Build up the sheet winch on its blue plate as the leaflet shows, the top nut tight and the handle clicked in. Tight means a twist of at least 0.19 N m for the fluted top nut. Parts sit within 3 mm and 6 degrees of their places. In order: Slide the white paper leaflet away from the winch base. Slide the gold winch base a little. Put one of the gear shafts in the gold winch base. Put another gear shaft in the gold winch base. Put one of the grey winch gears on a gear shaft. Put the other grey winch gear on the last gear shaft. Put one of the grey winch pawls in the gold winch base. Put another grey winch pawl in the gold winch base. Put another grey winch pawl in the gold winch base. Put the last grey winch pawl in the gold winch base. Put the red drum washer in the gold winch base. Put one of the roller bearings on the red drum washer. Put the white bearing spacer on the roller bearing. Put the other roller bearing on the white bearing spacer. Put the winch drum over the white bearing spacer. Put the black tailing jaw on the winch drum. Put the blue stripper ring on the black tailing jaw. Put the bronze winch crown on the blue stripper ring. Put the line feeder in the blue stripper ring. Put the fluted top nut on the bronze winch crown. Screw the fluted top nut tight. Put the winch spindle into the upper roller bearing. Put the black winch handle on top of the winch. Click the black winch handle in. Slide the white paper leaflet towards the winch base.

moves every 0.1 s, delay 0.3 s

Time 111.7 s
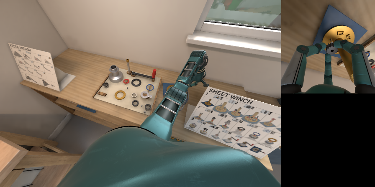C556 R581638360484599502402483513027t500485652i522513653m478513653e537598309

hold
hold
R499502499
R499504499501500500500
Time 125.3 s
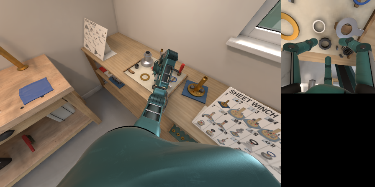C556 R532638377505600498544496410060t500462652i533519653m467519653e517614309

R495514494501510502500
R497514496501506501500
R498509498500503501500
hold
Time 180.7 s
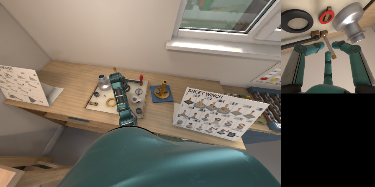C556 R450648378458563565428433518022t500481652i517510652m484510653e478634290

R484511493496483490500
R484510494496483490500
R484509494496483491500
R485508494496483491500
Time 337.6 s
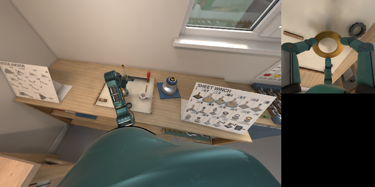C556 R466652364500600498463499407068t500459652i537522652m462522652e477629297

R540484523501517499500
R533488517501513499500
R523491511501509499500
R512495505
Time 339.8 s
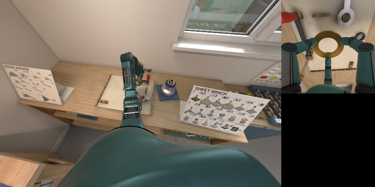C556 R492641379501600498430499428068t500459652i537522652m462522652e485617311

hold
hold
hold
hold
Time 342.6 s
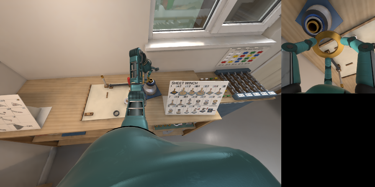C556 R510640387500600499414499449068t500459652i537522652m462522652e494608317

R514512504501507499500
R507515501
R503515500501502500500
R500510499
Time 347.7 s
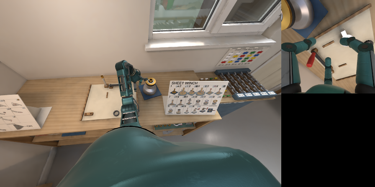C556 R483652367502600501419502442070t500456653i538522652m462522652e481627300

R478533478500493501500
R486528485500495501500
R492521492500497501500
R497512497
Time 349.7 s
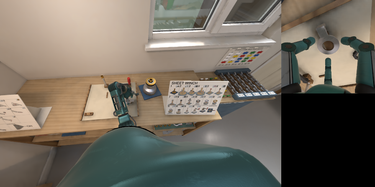C556 R469677354500600500428500431073t500455652i539522652m461522652e479638283

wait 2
Rt500506500i495497500m505497500
Rt500511500i490494500m510494500
Rt500503499i496498499m504498499
Rt500508498i489494497m511494497
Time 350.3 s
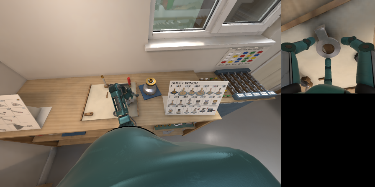C556 R469679354500600500428500431072t500455652i538522652m462522652e479638282

R500500499t500514496i482490494m519489494
Rt500517495i479488492m522487492
hold
hold
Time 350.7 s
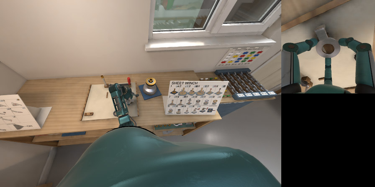C556 R469679354500600500428500431058t500463652i532518652m467519652e479638282

R500490500
R501481500
R503474503
R508473505500500499500
R516470510499499498500
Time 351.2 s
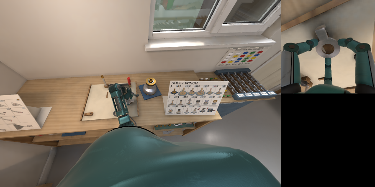C556 R469677354500600500428500431056t500463652i531518652m468518652e479638283

R524468513498498498500
R531465517499498498500
R535464517499497498500
R537464518499497497500
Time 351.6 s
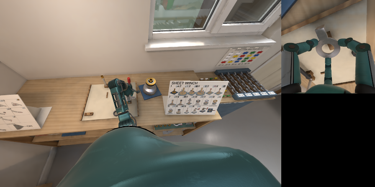C556 R474665357501600499428500430056t500463652i531518652m468518652e480635289

R538465518499498497500
R538468520499498497500
R539470522499497498500
R540475525500496498500
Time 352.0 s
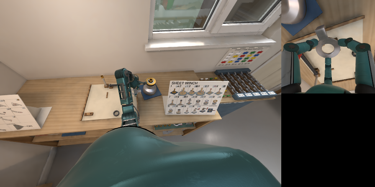C556 R488651364504600498431501428056t500463652i531518652m468518652e484628299

R540480527500495499500
R538491530500493500500
R534501532501491502500
R527511531502490504500
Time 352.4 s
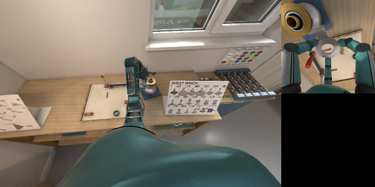C556 R505640373507600497434502425056t500463652i531518652m468518652e492619309

R521516526503491505500
R513518518503494504500
R506515510502497502500
R501510504
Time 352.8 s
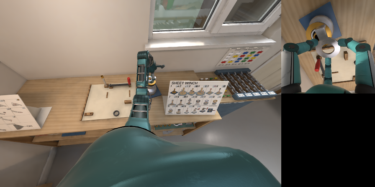C556 R518641386503600498444500417056t500463652i531518652m468518652e501613314

hold
R499500499501500500500
hold
hold
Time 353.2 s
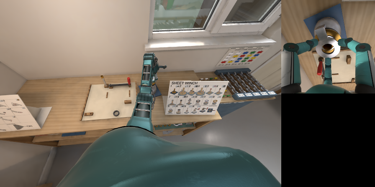C556 R521647390501600499448500415056t500463652i531518652m468518652e502612314

R500502501500499500500
R500504501500497500500
R500506501
R500507500
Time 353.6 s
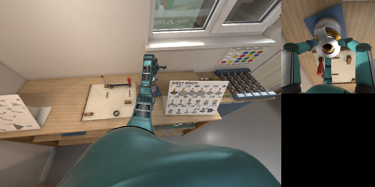C556 R521647390500600500448500415056t500463652i531518652m468518652e502613313

R500507500
R500506500
R500504500
hold
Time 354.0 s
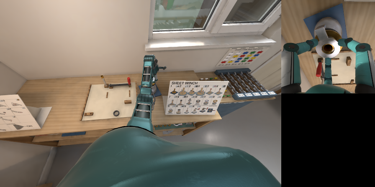C556 R521650390500600500450500413056t500463652i531518652m468518652e503614313

hold
hold
Rt500508498i490494497m511494497
Rt500501500i499500500m501500500
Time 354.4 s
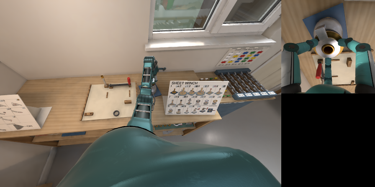C556 R521651390500600500450500413056t500463652i531518652m468519652e503614313

Rt500499500i501500500m499500500
Rt500499500i501501500m499501500
Rt500498500i501501500m499501500
Rt500495500i505503500m496502500
Rt500495500
Rm497502500
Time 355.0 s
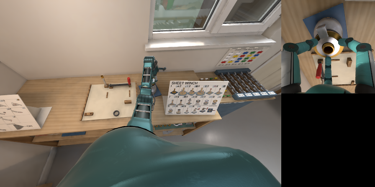C556 R521651390500600500450500413060t500462652i533519652m466519652e503614313

hold
Rt500499500
hold
Ri501501501
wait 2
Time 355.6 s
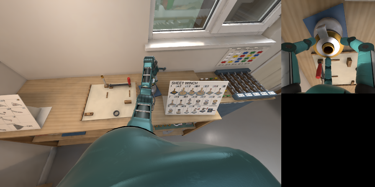C556 R521651390500600500450500413071t500456652i538522653m463522652e503614313

R500497500
R500491500
R499486500
R496485500500501500500
R493488500501502500500
R490492500501503500500
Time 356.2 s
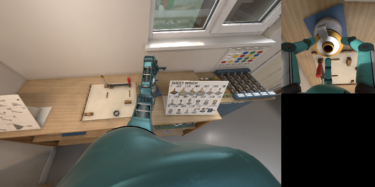C556 R521648390500600500450500413071t500456652i538522653m463522652e503613313

R491496499501503500500
hold
hold
hold
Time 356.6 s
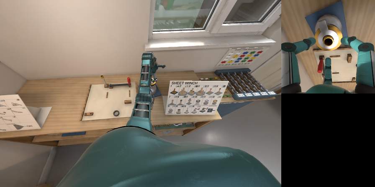C556 R517644390501600501447502415071t500456652i538522653m463522652e501613314

hold
B496500508
B488500522
R499499499 B479499540
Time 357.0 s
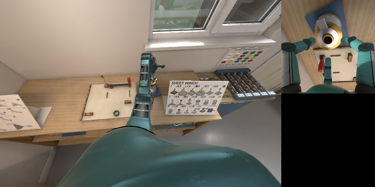C556 R517644390500600502447502415071t500456652i538522653m463522652e501613314

R498498497 B471499554
B465498564
B462498571
R500500500 B460497575
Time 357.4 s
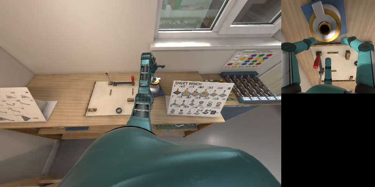C556 R517645390500600501447501415071t500456652i538522653m463522652e501613313

R500500501 B461497574
B463498568
B468498558
B475499547
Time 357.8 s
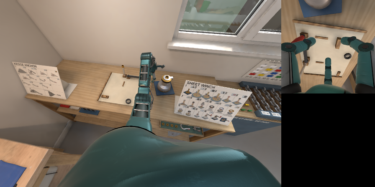C556 R517644390500600501447501415071t500456652i538522653m463522652e500613314

R501501501 B483499533
R502502502 B492499515
R502502502
hold
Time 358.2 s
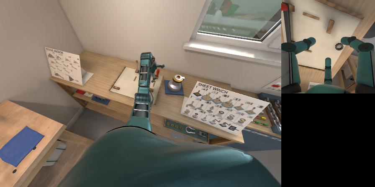C556 R516644391501600502447502415071t500456652i538522653m463522652e500613315

hold
hold
R500499499
hold
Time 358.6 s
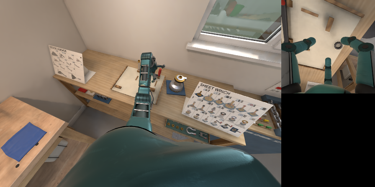C556 R517644390501600501447502415071t500456652i538522653m463522652e501613313

hold
R495507498500502500500t500501501i498499500m501499501
R488515495499505500500t500504501i495497500m504498501
R481524490499508500500t500505500m504498500
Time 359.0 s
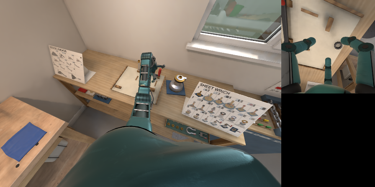C556 R517644390500600502447502415071t500456652i538522653m463522652e501613314

R476529488499510500500i495497499m504497499
R472534486499511500500t500509498i488493497m512493497
R471536484499512500500t500501500i500500499m501500500
R471538482499513500500t500498501i503502501m497502501
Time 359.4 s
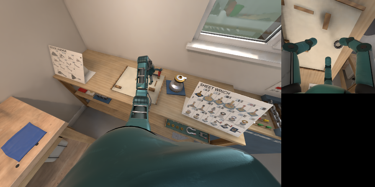C556 R510653387500600501439501421061t500461652i534519653m466519652e496618310

R473536482500512500500t500496501
R477532484500511500500
R482528487500509500500
R489523492500506500500
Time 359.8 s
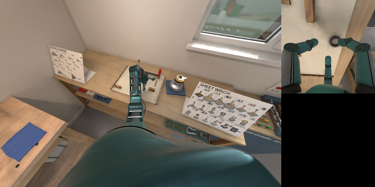C556 R499668380500600500426500433059t500462653i533519652m467519652e489625304

R495519495
R498510499
hold
hold
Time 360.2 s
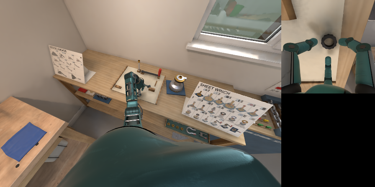C556 R493678376500600500420500440060t500461653i533519653m467519653e487627300

hold
R500506499
R500512499500501501500
R500516499
R500514500
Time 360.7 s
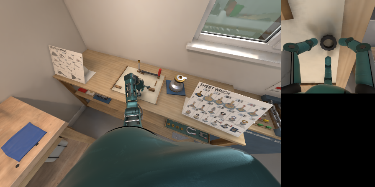C556 R493680376500600500420500440060t500461653i533519653m467519653e486628300

R499509499
hold
hold
R500500500
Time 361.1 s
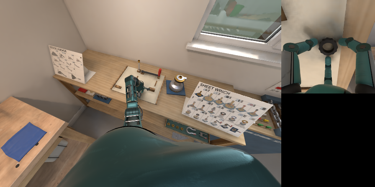C556 R493685376499600500419499441060t500461653i533519653m467519653e487628300

Rt500503500i497498500m503499500
Rt500505500i495497500m504497500
Rt500505500
Rt500505500i495497500m504497500
Rt500505500i495497500m504497500
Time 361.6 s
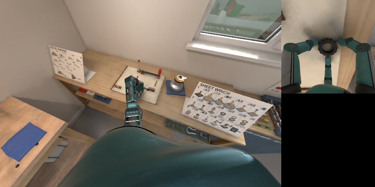C556 R493685376499600500419499441055t500464653i531518653m469518653e486628300

Rt500501500i499500500m501499500
Rt500505498i493496497m506496498
Rt500510496i487492494m513493495
Rt500514495i482490493m518490493
hold
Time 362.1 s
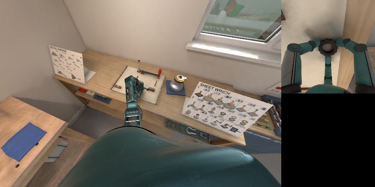C556 R493685376499600500419500441049t500467653i528516653m471517653e486628300

hold
R501491501
R503481501500499500500
R509471503500498499500
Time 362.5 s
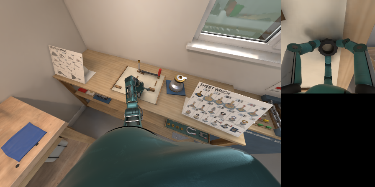C556 R493685376499600500419499441046t500469652i527515652m472516652e486628300

R515467504500496499500
R521461506500495498500
R526458506499494498500
R527457505499494498500
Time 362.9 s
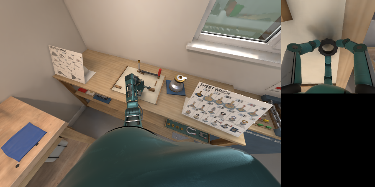C556 R495677376500600500421500439046t500469652i527515652m472516652e488627301

R528458504500495498500
R526461503500495499500
R523464502500496499500
R517472501500497499500
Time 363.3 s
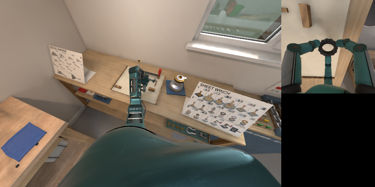C556 R506660378503600500426502433046t500469652i527515652m472516652e492624305

R512481501500498499500
R506491500
R502496500
hold
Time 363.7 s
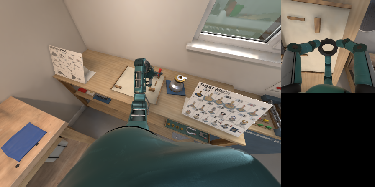C556 R514646379504600500430503429046t500469652i527515652m473516652e496620308

hold
hold
hold
R500501500
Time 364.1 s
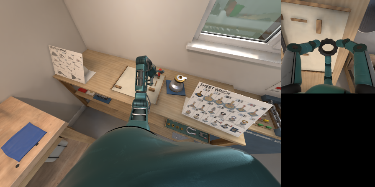C556 R515645379505600500430503429046t500469652i527515652m473516652e497619309

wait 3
B504500504
B516500517
B532501536
R497502504500499499500 B544503556
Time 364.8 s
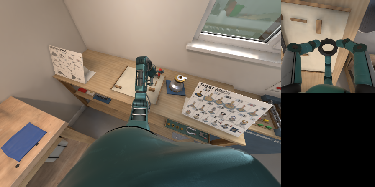C556 R515645379505600500430503429046t500469652i527515652m472516652e497619309

B546504562
R495502503 B539503552
B523502534
B508502511
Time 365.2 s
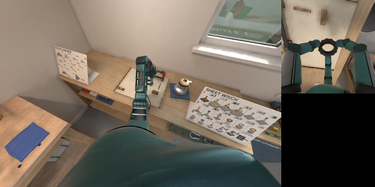C556 R515645379505600501431504428046t500469652i527515652m473516652e493620311

R506495492501501501500 B500502486
B499502466
R503501501 B500502464
B500502476
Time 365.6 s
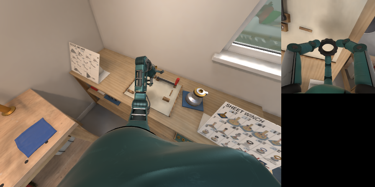C556 R515645379506600500431504428046t500469652i527515652m473516652e498620308

B503502486
R498499499 B507502482
B514501468
R501500500 B519501452
